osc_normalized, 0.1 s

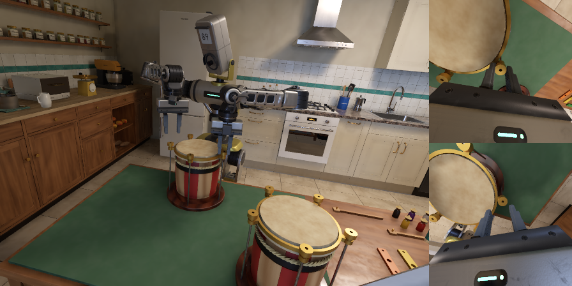R 504 3 291, 0 0 -100, 71 -70 0, 37. L 471 211 243, 0 0 -100, -39 92 0, 23. Base. Camera 1212 464 572, -87 -34 -36, -40 91 8

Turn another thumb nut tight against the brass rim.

[0.011, 0.000, -0.016, -0.001, 0.000, 0.080, 0.33, 0.000, 0.000, 0.000, 0.000, 0.000, 0.000, 1.00, 0.000, 0.000, 0.000]
